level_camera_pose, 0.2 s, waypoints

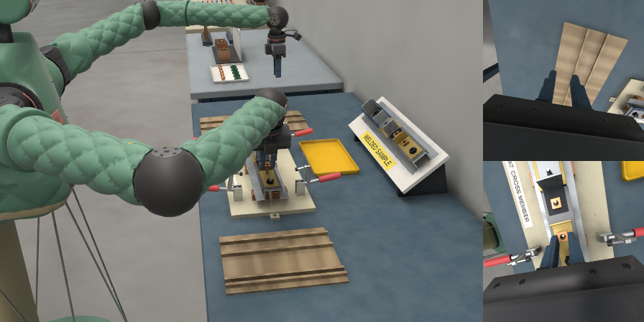R 48 638 1320, -4 94 35, 99 0 10, 17. L 117 576 1988, 0 100 -1, 11 -1 -99, 26. Base. Camera 748, -2 43 90, 100 4 0
R512659580496594535599500510017 L529644747500600499511499401026 B500500500

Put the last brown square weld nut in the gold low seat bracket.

R512662580497593536600500510000
